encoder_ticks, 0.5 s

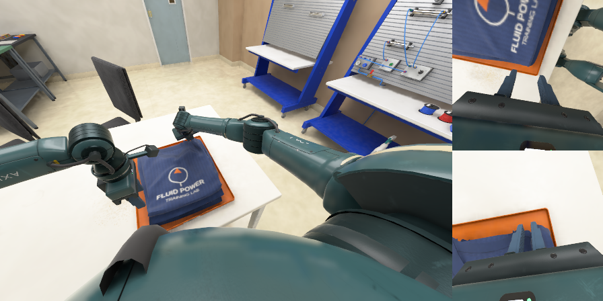R joints 69 7 -82 42 -139 57 45, 706 -112 82, 57 -11 -82, 1 -99 14, 15. L joints 89 35 -96 114 -94 84 -10, 392 102 179, 1 0 -100, -100 -1 -1, 44. Torso joints 402. Base. Camera 102 -34 581, 62 -30 -72, -43 -90 0
2832,2125,1117,2531,470,2693,2563,15,3055,2449,957,3346,976,3006,1933,44,402,0,0,2048

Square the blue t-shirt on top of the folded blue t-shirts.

2859,2212,1182,2643,591,2784,2508,15,3055,2449,957,3346,976,3006,1933,44,402,0,0,2048
